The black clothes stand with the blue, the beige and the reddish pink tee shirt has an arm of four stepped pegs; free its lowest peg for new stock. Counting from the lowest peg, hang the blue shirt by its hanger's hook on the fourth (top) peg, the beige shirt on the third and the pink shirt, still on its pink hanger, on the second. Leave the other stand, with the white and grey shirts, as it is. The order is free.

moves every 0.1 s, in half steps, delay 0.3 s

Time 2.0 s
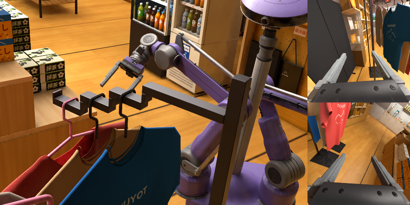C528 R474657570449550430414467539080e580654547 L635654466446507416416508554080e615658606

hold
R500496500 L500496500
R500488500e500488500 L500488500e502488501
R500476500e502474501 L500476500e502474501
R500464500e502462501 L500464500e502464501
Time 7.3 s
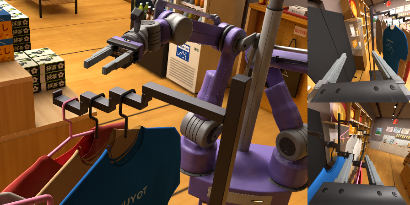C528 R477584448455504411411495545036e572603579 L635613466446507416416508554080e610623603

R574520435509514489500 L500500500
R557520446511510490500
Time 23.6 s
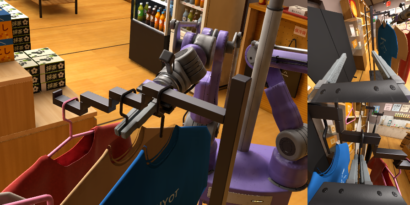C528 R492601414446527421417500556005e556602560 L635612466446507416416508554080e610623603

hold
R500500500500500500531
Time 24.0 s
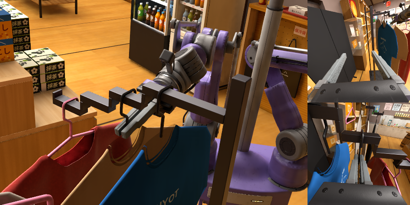C528 R492601414446528421417500556005e556602560 L635613466446507416416508554080e610623603

hold
hold
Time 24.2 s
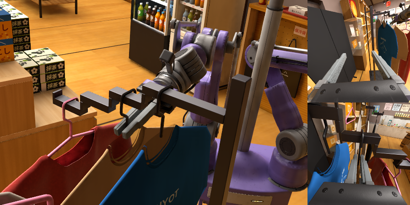C528 R492601414446528421417500556016e556602560 L635613466446507416416508554080e610623603

hold
R501498503
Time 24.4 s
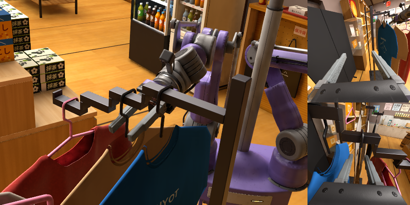C528 R492601414446528421417500556036e556602560 L635613466446507416416508554080e610623603

R512494522
R516490546
R489496566501504498500
R453510574502506497500
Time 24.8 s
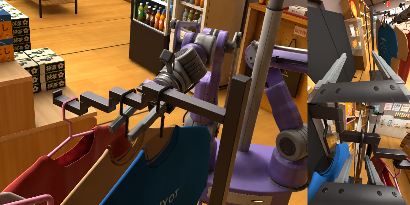C528 R492601414446528421417500556036e556602561 L635613466446507416416508554080e610623603

R430530567502506497500
R422546557501508498500
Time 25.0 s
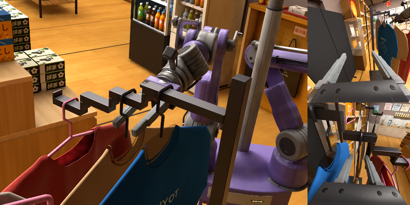C528 R494600419446528421417500556036e558602565 L635613466446507416416508554080e610623603

R423554551500508500500
R429554550501508503500
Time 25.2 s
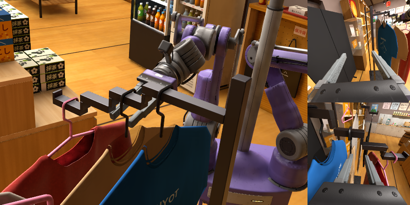C528 R490601427444529422419501558036e560602571 L635613466446507416416508554080e610623603

R442542539500508504500
R460528527499506502500
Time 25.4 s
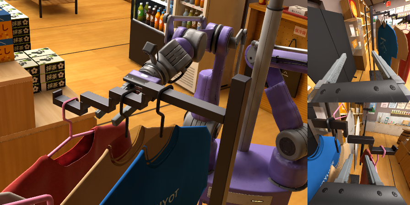C528 R481606434443530424420501560036e562602573 L635612466446507416416508554080e610623603

R479516515500504500500
hold
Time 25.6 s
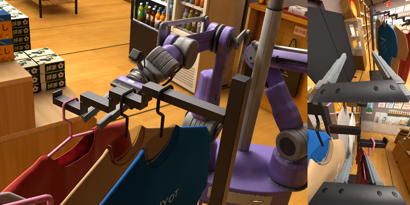C528 R473612439440529425422500563036e564602575 L635613466446507416416508554080e610623603

hold
hold
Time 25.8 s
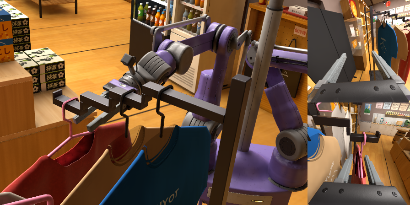C528 R468615442438528426423500564036e564602575 L635612466446507416416508554080e610623603

R486506482
R472510466500500500486
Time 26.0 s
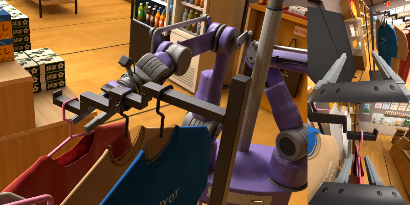C528 R467616443438528427424500565036e565602575 L635612466446507416416508554080e610623603

R467512463
R473512469
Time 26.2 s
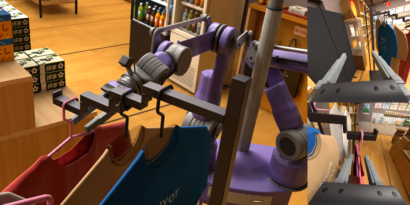C528 R467616443438528427424500565036e565602575 L635613466446507416416508554080e610623603

R487506483
hold
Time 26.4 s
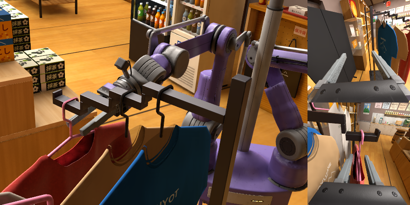C528 R464617439438528427424500565036e562602571 L635613466446507416416508554080e610623603

R502500501
R500500500500500500478
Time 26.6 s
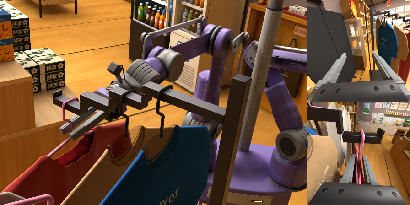C528 R461619436438528427424500565022e559602567 L635613466446507416416508554080e610623603

hold
hold
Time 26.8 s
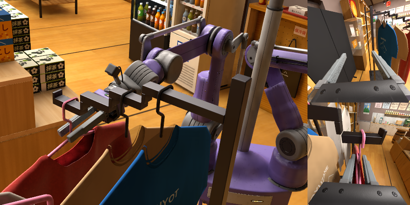C528 R461619435438528427424500565022e559602566 L635613466446507416416508554080e610623603

hold
hold
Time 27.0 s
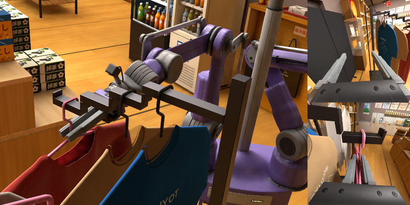C528 R461619435438528427424500565008e559602566 L635613466446507416416508554080e610623603

hold
hold
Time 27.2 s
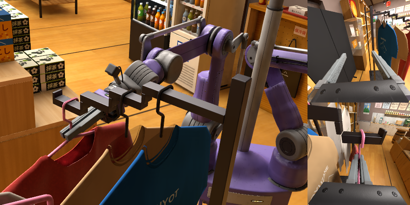C528 R461619435438528427424500565005e559602566 L635613466446507416416508554080e610623603

hold
hold
